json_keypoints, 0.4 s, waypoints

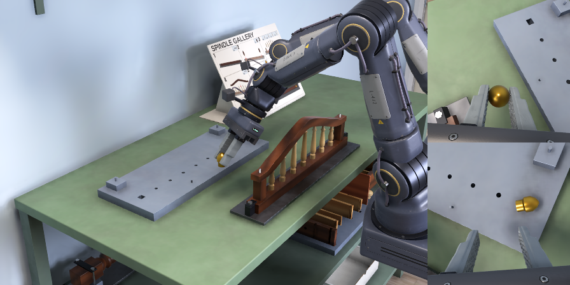R 572 41 101, 22 32 -92, 45 -87 -20, 50. L 468 333 125, 29 49 -82, 87 -50 1, 25. Base. Camera -262 1312 725, 56 -72 -42, -79 -61 -1
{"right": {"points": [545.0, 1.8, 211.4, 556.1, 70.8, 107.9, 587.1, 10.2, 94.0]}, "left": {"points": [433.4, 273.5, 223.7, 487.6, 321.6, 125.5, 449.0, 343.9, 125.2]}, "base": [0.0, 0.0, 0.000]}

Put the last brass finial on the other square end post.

{"right": {"points": [558.9, 12.1, 213.4, 573.2, 75.8, 106.9, 584.6, 9.1, 91.2]}, "left": {"points": [376.9, 262.6, 247.9, 420.4, 317.0, 149.7, 403.1, 327.1, 149.6]}, "base": [-0.2, -0.1, 0.000]}
